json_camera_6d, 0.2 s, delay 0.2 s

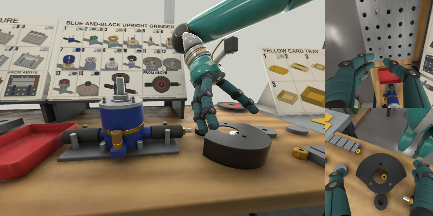R 144 17 233, 36 87 -35, -85 15 -51, 126, tips 0 -85 140, 12 82 142, -12 83 141. L -479 -80 114, 0 96 28, 7 -28 96, 19, tips 0 19 145, 12 -18 146, -12 -18 147. Base. Head -6 16. Camera 149, 0 -96 -27
{"right": {"position": [0.144, 0.017, 0.233], "rotation": [0.387, -0.477, -0.789, -0.849, 0.148, -0.506], "gripper": 0.126, "thumb": [0.000, -0.085, 0.140], "index": [0.012, 0.082, 0.142], "middle": [-0.012, 0.083, 0.141]}, "left": {"position": [-0.479, -0.080, 0.114], "rotation": [-0.998, -0.019, 0.064, 0.067, -0.275, 0.959], "gripper": 0.019, "thumb": [0.000, 0.019, 0.145], "index": [0.012, -0.018, 0.146], "middle": [-0.012, -0.018, 0.147]}, "base": [0.000, 0.000, 0.000], "head": [-0.107, 0.276]}

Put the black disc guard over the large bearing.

{"right": {"position": [0.140, 0.036, 0.240], "rotation": [0.387, -0.476, -0.790, -0.850, 0.148, -0.506], "gripper": 0.126, "thumb": [0.000, -0.084, 0.140], "index": [0.012, 0.083, 0.142], "middle": [-0.012, 0.083, 0.142]}, "left": {"position": [-0.479, -0.080, 0.114], "rotation": [-0.998, -0.019, 0.064, 0.066, -0.275, 0.959], "gripper": 0.019, "thumb": [0.000, 0.020, 0.145], "index": [0.012, -0.019, 0.146], "middle": [-0.012, -0.018, 0.147]}, "base": [0.000, 0.000, 0.000], "head": [-0.108, 0.276]}
